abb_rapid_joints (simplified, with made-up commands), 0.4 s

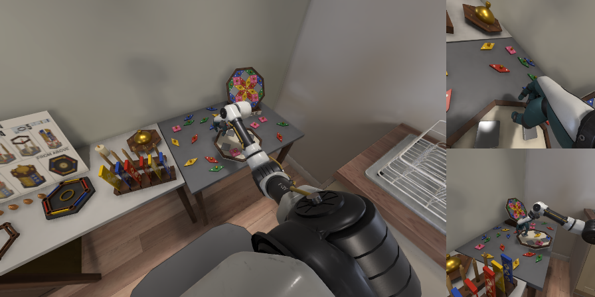R joints 32 25 80 36 -73 -20, 591 -378 853, 3 1 -100, 96 26 3, 18, tips 15 24 125, 15 70 126, 6 43 74, -10 40 66, -22 39 60. Torso joints 337. Base. Camera 78 -48 1433, 53 -37 -76, -55 -84 2
MoveAbsJ [32.1,25.2,79.6,36.0,-73.5,-19.7], v10, fine, tool0;
g_MoveTo 17.7;
Set_thumb [15.0,24.0,124.6];
Set_index [15.0,70.0,126.0];
Set_middle [5.9,43.3,73.8];
Set_ring [-9.6,40.5,66.1];
Set_little [-21.6,38.9,59.9];
Set_torso [336.6];
Set_base [0.0,0.0,0.0];

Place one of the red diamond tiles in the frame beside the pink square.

MoveAbsJ [40.9,11.7,69.1,19.7,-70.5,-15.8], v300, fine, tool0;
Set_thumb [14.8,24.1,124.6];
Set_index [15.6,70.1,125.9];
Set_middle [5.7,43.6,73.7];
Set_ring [-9.6,40.4,65.4];
Set_little [-21.5,38.9,60.1];
